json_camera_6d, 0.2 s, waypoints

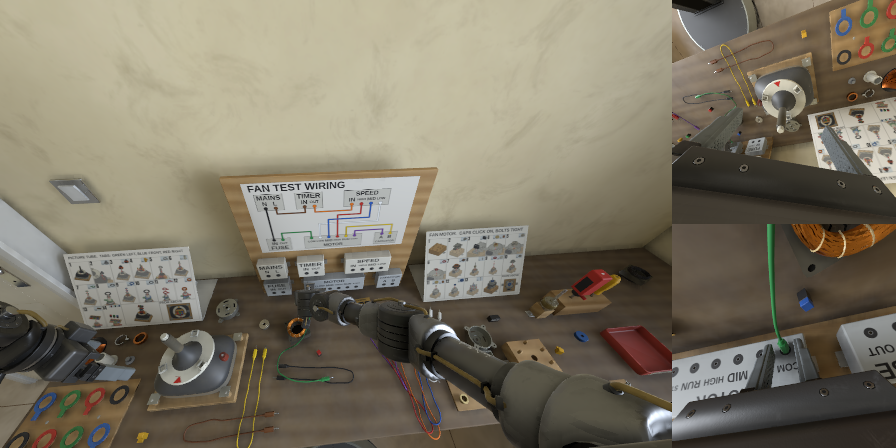R -95 274 894, -5 16 99, -100 6 -6, 28. L -468 277 459, 9 61 79, -91 -27 31, 110. Base. Camera 865, 0 -75 -67
{"right": {"position": [-0.095, 0.274, 0.894], "rotation": [0.069, 0.986, -0.151, -0.996, 0.060, -0.065], "gripper": 0.028}, "left": {"position": [-0.468, 0.277, 0.459], "rotation": [-0.408, 0.741, -0.534, -0.909, -0.275, 0.314], "gripper": 0.110}, "base": [0.000, 0.000, 0.000]}

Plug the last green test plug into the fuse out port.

{"right": {"position": [-0.095, 0.274, 0.894], "rotation": [0.066, 0.984, -0.163, -0.996, 0.055, -0.069], "gripper": 0.028}, "left": {"position": [-0.468, 0.278, 0.458], "rotation": [-0.413, 0.741, -0.529, -0.907, -0.279, 0.316], "gripper": 0.110}, "base": [0.001, 0.000, 0.000]}
